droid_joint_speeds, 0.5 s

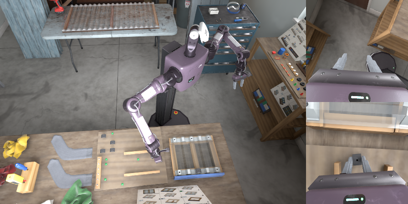R joints 54 93 -94 93 -44 14 28, 325 -501 29, 12 24 -97, 88 -47 -1, 27. L joints 89 110 -94 132 -64 -5 91, 356 386 204, 35 -12 -93, -34 -94 -1, 62. Torso joints 790. Base. Camera 612 -854 1404, -42 39 -82, 67 75 2

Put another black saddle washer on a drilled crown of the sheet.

[0.06, 0.13, 0.12, 0.13, -0.18, 0.00, 0.00, 1.00, 0.00, 0.00, 0.00, 0.00, 0.00, 0.00, 0.00, 0.44, 0.000, 0.000, 0.000, 0.000]
